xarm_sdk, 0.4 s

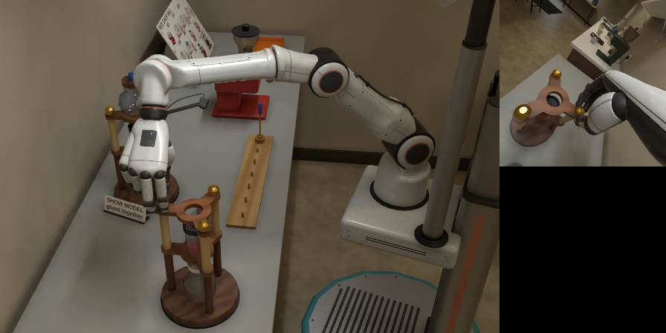R 540 521 326, 0 0 -100, -29 96 0, 16, tips 21 47 176, 34 86 177, 9 84 177, -14 59 80, -31 59 73. Base. Camera -103 1466 1244, 32 -74 -59, -92 -40 -1
arm.set_servo_cartesian([540.1, 521.0, 325.7, 179.7, -0.1, -163.1])
arm.set_gripper_position(103)
arm.move_thumb(21.1, 47.1, 176.1)
arm.move_index(33.8, 86.2, 177.5)
arm.move_middle(8.6, 83.6, 177.3)
arm.move_ring(-14.4, 58.9, 80.5)
arm.move_little(-30.8, 58.8, 73.0)
base.move(0.0, 0.0, 0.0)

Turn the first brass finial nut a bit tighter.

arm.set_servo_cartesian([539.6, 521.2, 327.3, 179.8, -0.1, -165.1])
arm.set_gripper_position(10)
arm.move_thumb(24.3, 76.9, 165.1)
arm.move_index(31.0, 71.7, 172.7)
arm.move_middle(8.0, 70.5, 171.5)
arm.move_ring(-14.3, 60.7, 79.0)
arm.move_little(-30.5, 59.5, 72.4)
base.move(0.0, 0.1, 0.0)
